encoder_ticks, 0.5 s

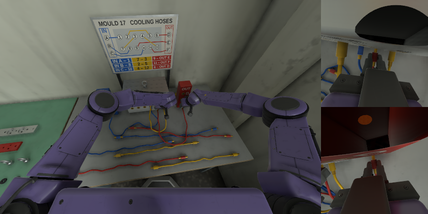R joints 96 35 56 84 77 42 -145, 627 -166 903, 37 21 -90, 14 -98 -17, 15. L joints 94 -4 55 64 57 84 -126, 601 20 913, 36 32 -87, 14 -95 -29, 15. Torso joints 829. Base. Head 0 52. Camera 124 -1 1538, 62 0 -79, 0 -100 0
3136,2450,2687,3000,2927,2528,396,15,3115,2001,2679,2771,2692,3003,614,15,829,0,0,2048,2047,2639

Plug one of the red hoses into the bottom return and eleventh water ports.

3112,2415,2707,2924,2970,2534,339,0,3091,1984,2679,2692,2704,2989,565,0,829,0,0,2048,2049,2638
